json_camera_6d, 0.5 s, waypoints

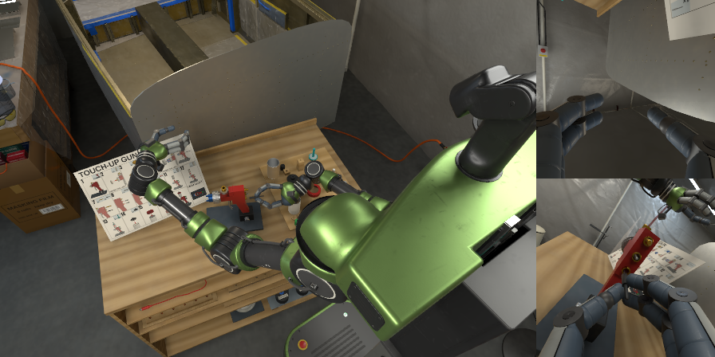R -36 69 1275, -99 10 -6, -9 -99 -4, 0, tips 0 -8 145, 12 9 146, -12 2 145. L -307 -158 1161, 55 -59 59, -84 -40 37, 51, tips 0 34 145, 12 -33 146, -12 -34 146. Base. Camera 2066, -1 -61 -79
{"right": {"position": [-0.036, 0.069, 1.275], "rotation": [0.068, 0.036, -0.997, -0.093, -0.995, -0.043], "gripper": 0.000, "thumb": [0.000, -0.008, 0.145], "index": [0.012, 0.009, 0.146], "middle": [-0.012, 0.002, 0.145]}, "left": {"position": [-0.307, -0.158, 1.161], "rotation": [-0.016, 0.696, 0.718, -0.836, -0.403, 0.372], "gripper": 0.051, "thumb": [0.000, 0.034, 0.145], "index": [0.012, -0.033, 0.146], "middle": [-0.012, -0.034, 0.146]}, "base": [0.000, 0.000, 0.000]}

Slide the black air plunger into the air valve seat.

{"right": {"position": [-0.043, 0.069, 1.274], "rotation": [0.048, 0.035, -0.998, -0.053, -0.998, -0.037], "gripper": 0.000, "thumb": [0.000, -0.004, 0.144], "index": [0.012, 0.001, 0.143], "middle": [-0.012, 0.001, 0.144]}, "left": {"position": [-0.307, -0.158, 1.160], "rotation": [-0.016, 0.696, 0.718, -0.836, -0.403, 0.372], "gripper": 0.051, "thumb": [0.000, 0.034, 0.145], "index": [0.012, -0.034, 0.146], "middle": [-0.012, -0.033, 0.146]}, "base": [0.000, 0.000, 0.000]}
